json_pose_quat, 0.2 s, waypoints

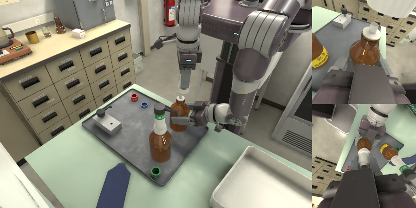R 372 4 231, 1 0 -100, 73 68 1, 31. L 379 0 78, 20 -88 -42, -97 -23 0, 77. Base. Camera 840 329 633, -53 -53 -67, -69 73 -3
{"right": {"position": [0.372, 0.004, 0.231], "rotation": [0.003, 0.398, 0.917, 0.002], "gripper": 0.031}, "left": {"position": [0.379, 0.000, 0.078], "rotation": [0.336, 0.661, -0.523, 0.420], "gripper": 0.077}, "base": [0.000, 0.000, 0.000]}

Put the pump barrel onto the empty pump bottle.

{"right": {"position": [0.380, -0.004, 0.220], "rotation": [-0.042, 0.398, 0.916, 0.021], "gripper": 0.028}, "left": {"gripper": 0.071}}
